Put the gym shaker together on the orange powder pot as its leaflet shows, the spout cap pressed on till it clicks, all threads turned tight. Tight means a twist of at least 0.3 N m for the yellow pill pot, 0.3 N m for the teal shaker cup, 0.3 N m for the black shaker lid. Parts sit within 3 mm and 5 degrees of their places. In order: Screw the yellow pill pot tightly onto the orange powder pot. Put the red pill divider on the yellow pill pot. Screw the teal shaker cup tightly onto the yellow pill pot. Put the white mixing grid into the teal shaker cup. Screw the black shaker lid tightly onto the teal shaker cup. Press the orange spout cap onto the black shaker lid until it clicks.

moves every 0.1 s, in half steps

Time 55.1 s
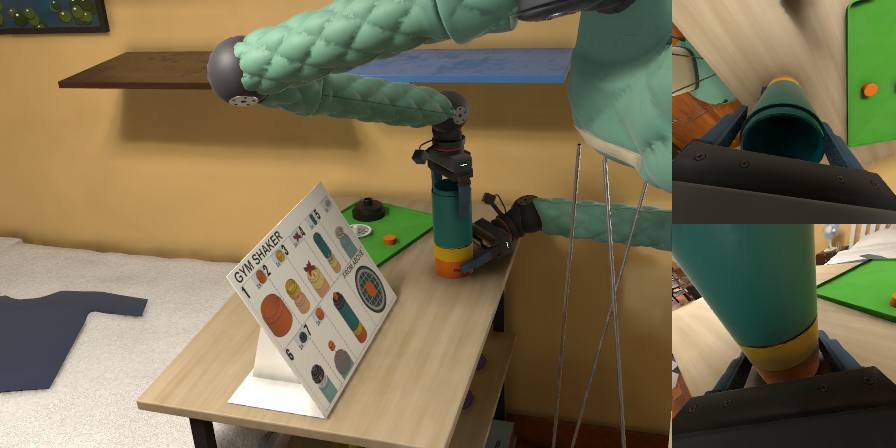C524 R547717665412529462460501592085e692679607 L549685666500600500448500586097e456582596

L504498499499376502500e503546472
L503498499499376502500
L504498499501376503500e507546473
L503498499502376501500
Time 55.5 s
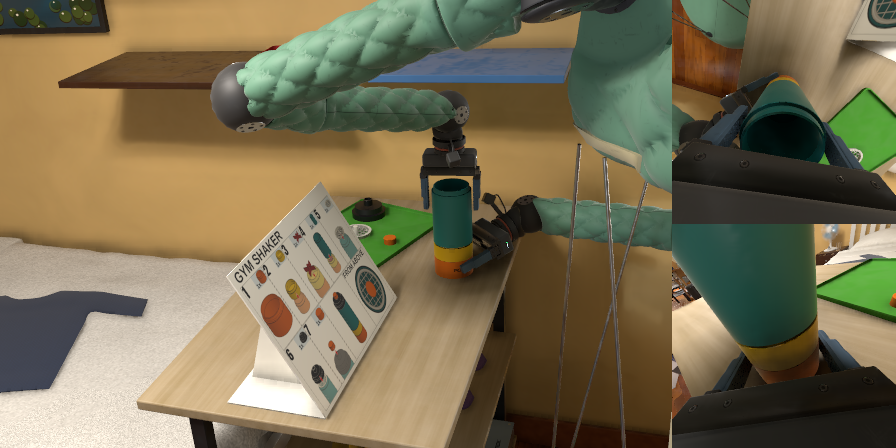C524 R547717665412529462460501592085e692679607 L549684666500600500401500515097e457591590

L503498499502402501460
L503500499500448500460
L503498499500486500460
L502498501500498500460
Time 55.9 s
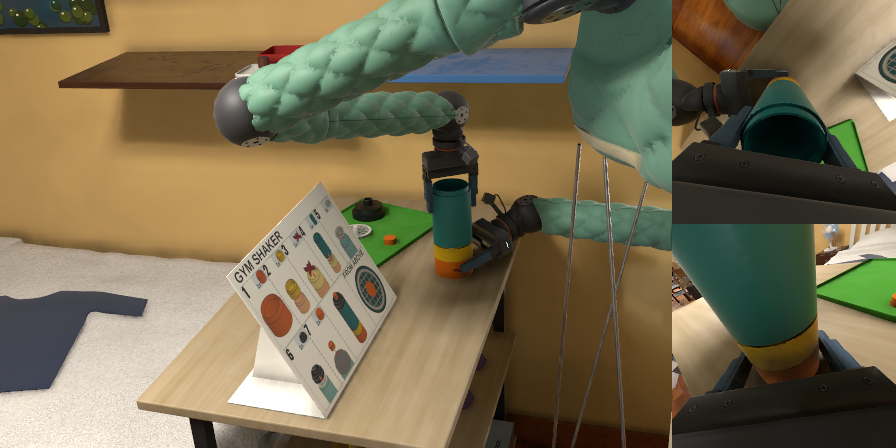C524 R547717665412529462460501592085e691679607 L549684666500600500402500481086e458597586

L502498501500500500490
L502498501500500500490
L503498499500526500490e498484514
L503498499500572500500
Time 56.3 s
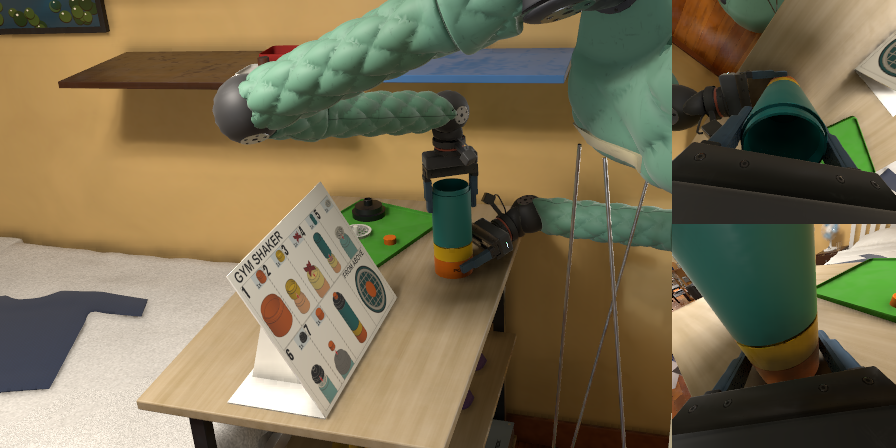C524 R547717665412529462460501592085e691679607 L549685666500600500400500493086e458596587

L502498501500608500500
L502498501500618500500e495454534
L503498499500620500500
L503498499500622500500e497450537
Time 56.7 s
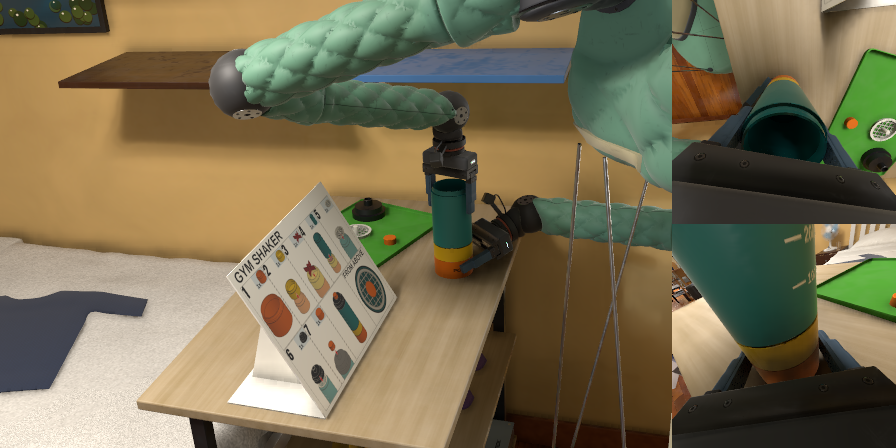C524 R547717665412529462460501592085e691679607 L549685666499600500428500569086e457587593

L503498499500620500500
L503498499498622499500
L503498497498622499500e503454537
L503498497498622499500
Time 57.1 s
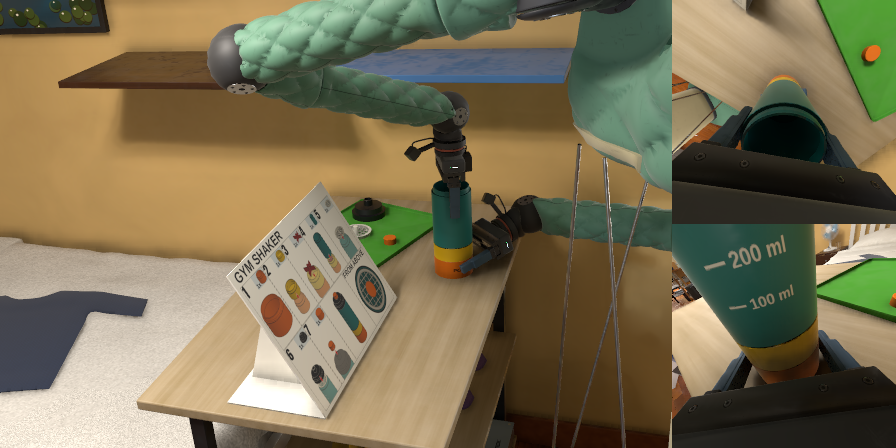C524 R547717665412529462460501592085e691679607 L549685666500600501507499600086e456577599

L503498497498622499500e508448542
L503498499498620499500
L503498499497622501500
L503498499499620502500e515448547
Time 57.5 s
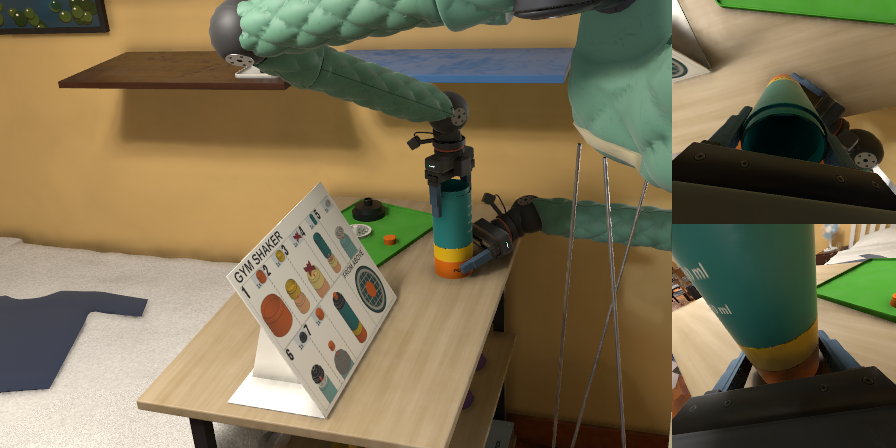C524 R547717665412529462460501592085e691679607 L549685666500600500580500560086e458567607

L501498496499608502500
L501498498499588502500e508484519
L501498498499572502500e502508501
L501498498499566502500
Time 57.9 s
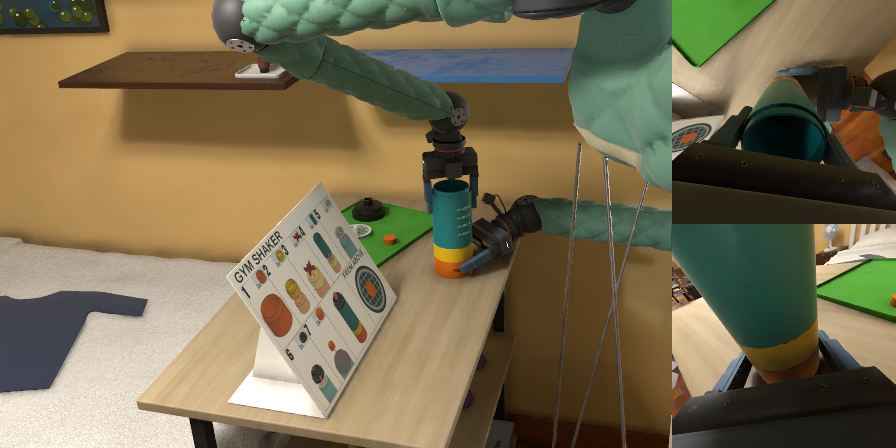C524 R547717665412529462460501592085e691679607 L549685666500600500600500503086e459562611

L501498498499566502500
L503498499499566502500e501504503
L503496499499560502500
L501496498500544500500e502504501
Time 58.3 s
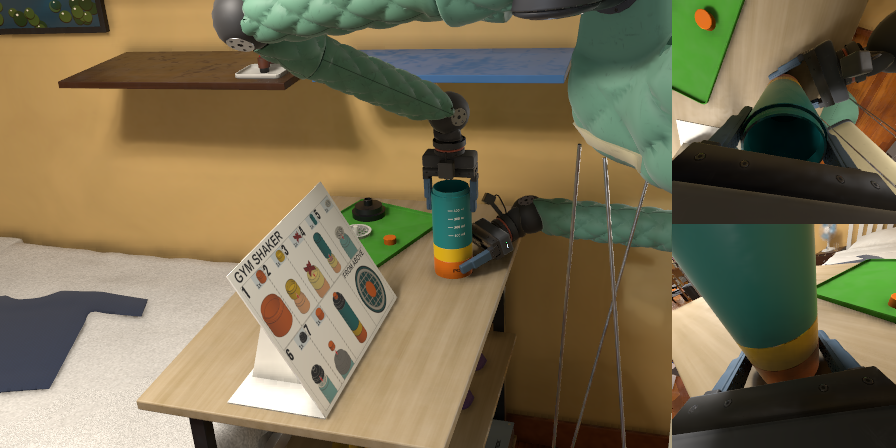C524 R547717665412529463462500592085e692679606 L549685666500600500593500463086e459562611

R503498499500500500500 L502498501500482500500e503498505
hold
hold
hold
